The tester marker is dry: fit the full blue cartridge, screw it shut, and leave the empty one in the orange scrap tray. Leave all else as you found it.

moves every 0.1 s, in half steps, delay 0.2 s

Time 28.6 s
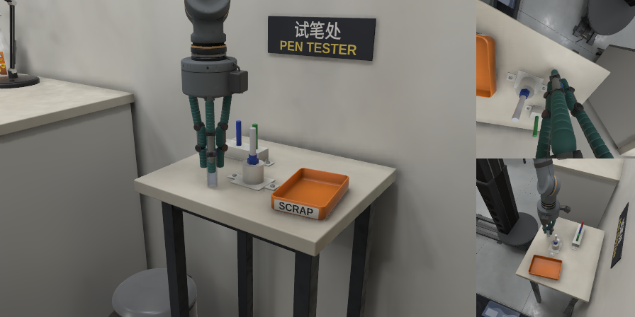C521 R485573450500600500415500447020e452452441

hold
hold
hold
R500500500500500500516
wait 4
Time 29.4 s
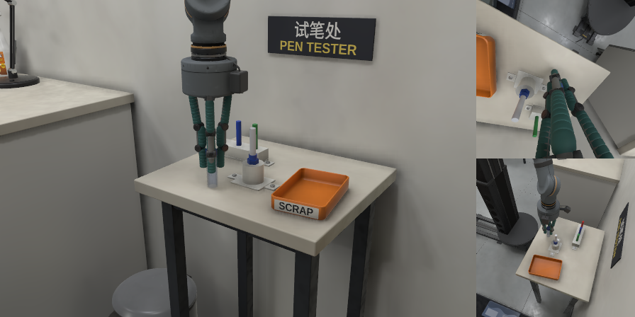C521 R485573450500600500415500447025e452452441

hold
R500496500500502500500
R500486500500508500500
R500474500500514500500
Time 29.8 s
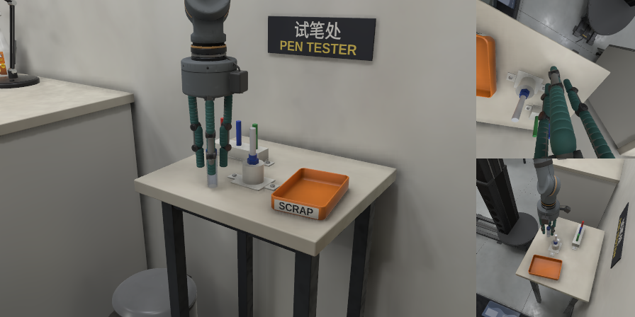C521 R485573450500600500415500447036e452452441

R500466500500520500500
R500460500500522500500
R500458500500524500500
R503460501501524497500
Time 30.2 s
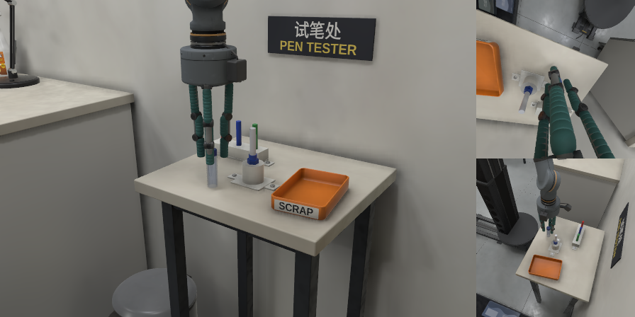C521 R485566450500600500409500459036e449447440

R509466500509526491500
R516470501515526485500
R520474499519526484500
R520480499520526483500
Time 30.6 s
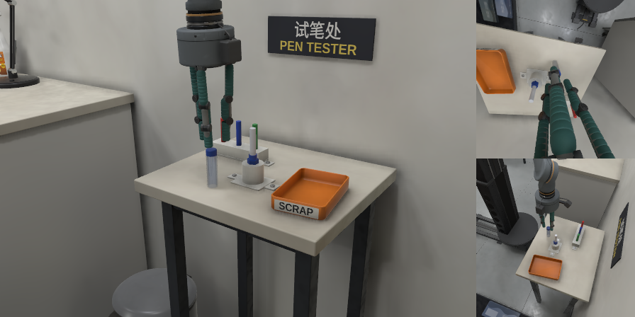C521 R487559450505600504403506476036e446441439

R520486499520526483500
R521490501521524484500
R520492499519522488500
R519494497518520491500e494504449
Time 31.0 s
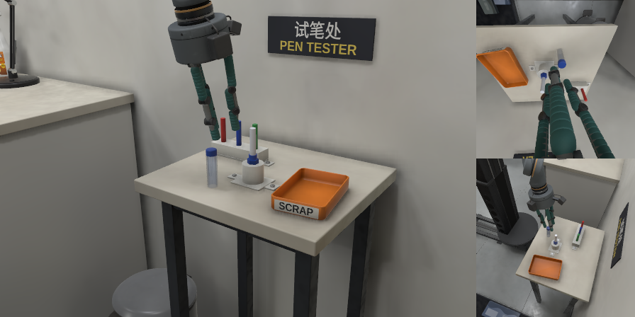C521 R491555450522596518403522499036e443435430

R515496499520518490500e488510441
R514496497521520489500
R517496498523522488500
R517498502526522489500e466536443
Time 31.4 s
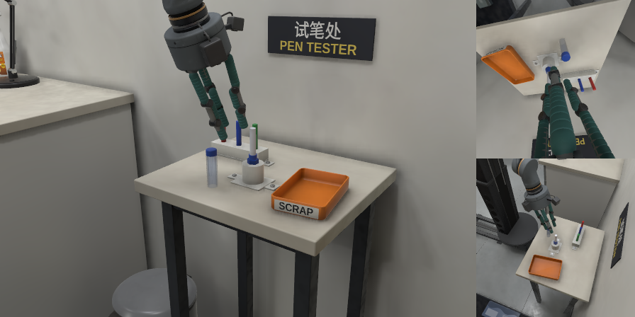C521 R494554449530592525405528514036e442436423

R517498502528520490500
R517500502526518489500
R513500503520516492500
R508498503513508495500
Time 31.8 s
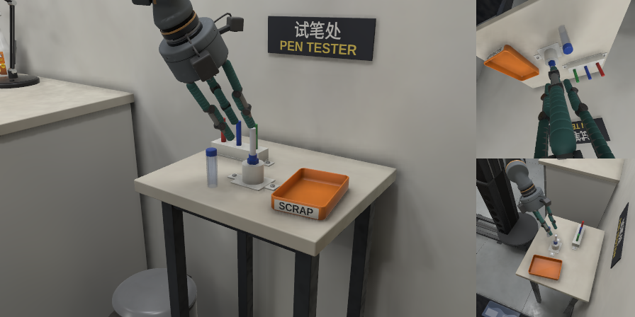C521 R498554448543583535412531536036e434445409

hold
hold
R501500502
R501500502500500500491
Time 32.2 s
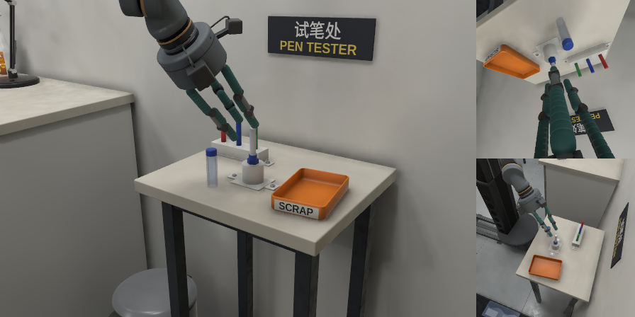C521 R499554449546580538414530541036e432448407

R503510505
R506522508e514514511
R512530510e520522512
R515530512e514528511
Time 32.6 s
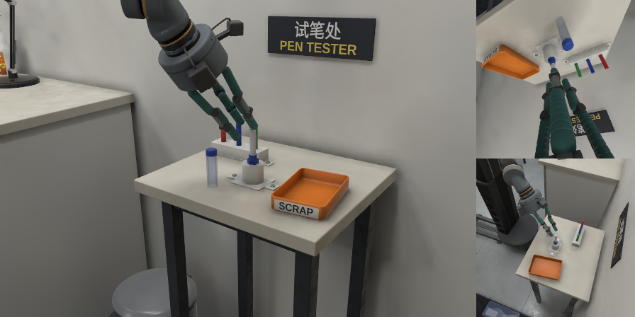C521 R499555449546580538414530541027e432449408

R514526511e514524511
R511520508
R507512505
hold
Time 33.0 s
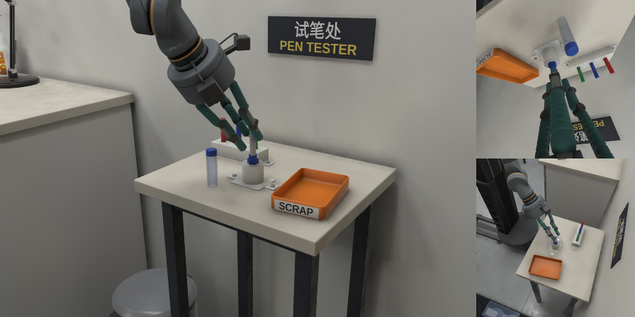C521 R502561452546580538414530541027e437454410

hold
R497498499500500500481
R500500500
hold
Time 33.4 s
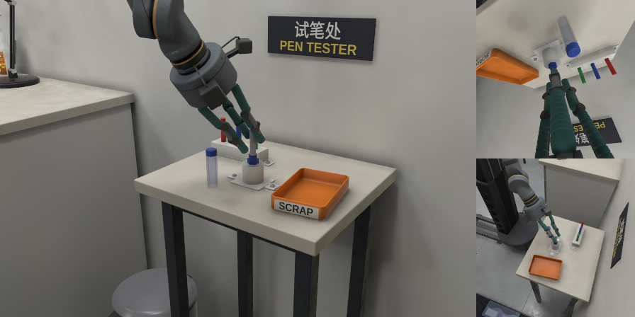C521 R503562452546580538414530541027e437455411

hold
hold
hold
hold
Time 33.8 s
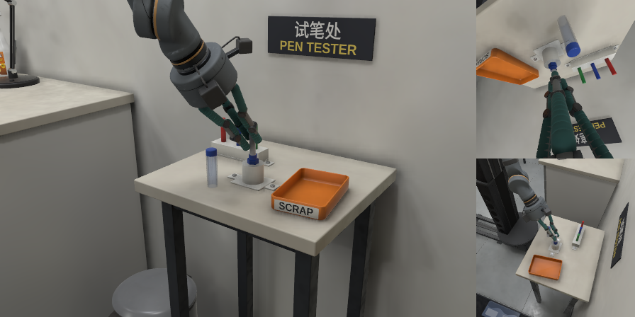C521 R503562452546580538414530541014e437455411

hold
R500490500
R500480500
R500472500
R500470500
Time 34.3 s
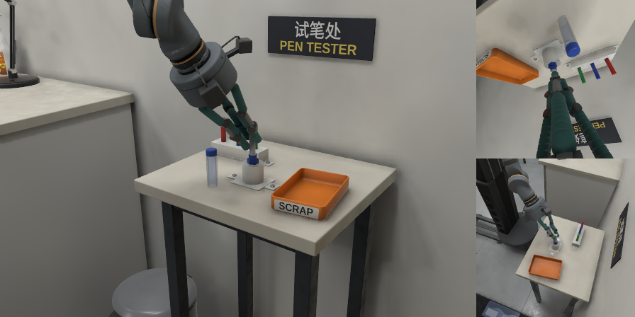C521 R503561452546580538414530541014e437455411

R500468500
R502468499499496498500
R512472492485474488500
R519480484467450476500
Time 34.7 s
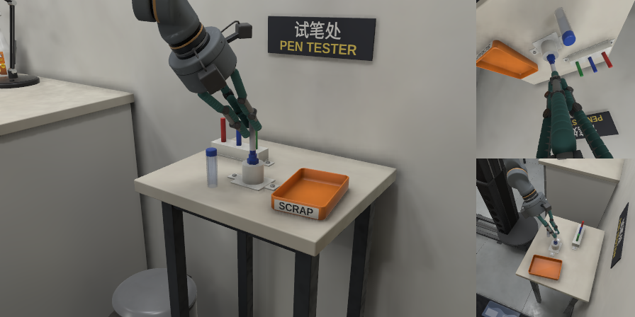C521 R503554452546580538414530541014e436447411

R525494478459438469500
R525508478461438468500
R527512477462438470500
R527512477460436471500
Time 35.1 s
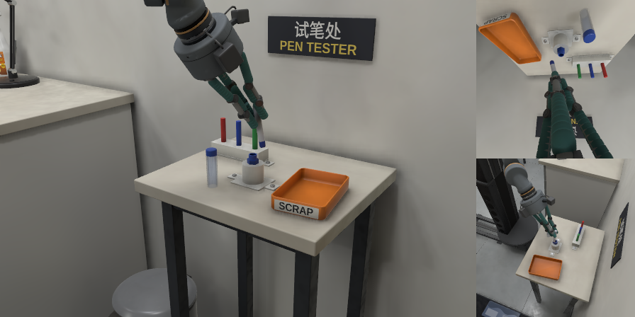C521 R506551449547581537413548505014e437446409

R527514479460438471500
R526518480460438471500
R525518478460438471500
R525520478458436472500
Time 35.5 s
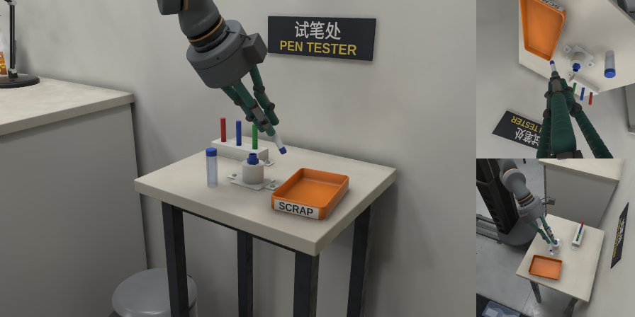C521 R512554444547581535436559451014e439451407

R525524478458436472500
R525526478459438474500
R525528478459438474500
R525530478459436474500
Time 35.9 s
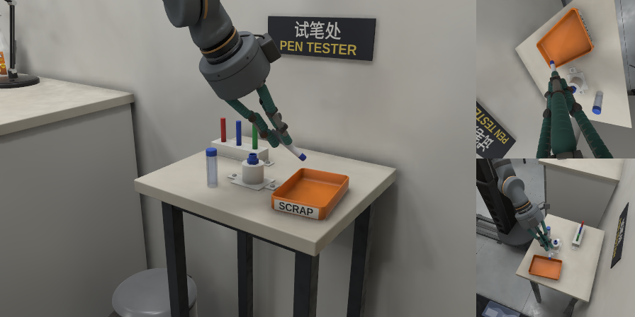C521 R518558440548581533482546413014e442457404

R525532478459436474500
R524532481460438476500
R520528483465446480500
R517522485473458482500
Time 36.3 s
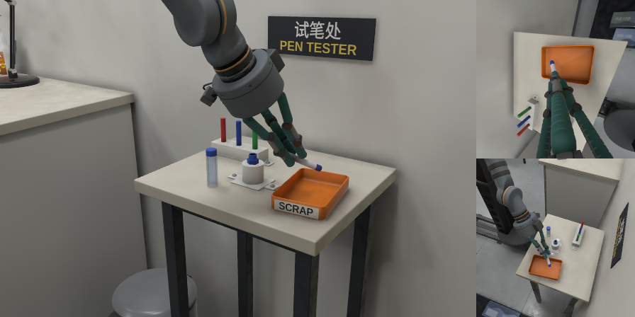C521 R524566434549582530539510409014e445468402

R509512491484478490500
hold
R499498503500500500500
hold
